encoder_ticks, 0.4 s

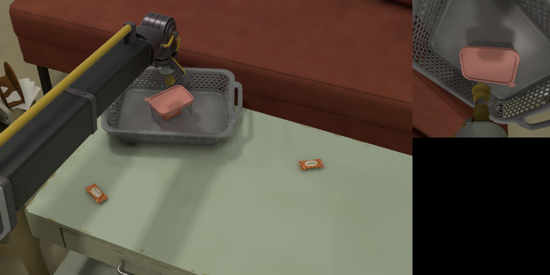R joints -87 82 226 209 0 -68 -73, 94 955 554, 1 25 -97, -34 -91 -24, 40. Torso joints 365. Camera 548 -75 1504, -23 66 -71, 94 34 2
1054,2984,226,209,2048,1280,1222,40,365

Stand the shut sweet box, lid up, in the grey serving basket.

1054,3000,186,170,2047,1460,1222,40,365
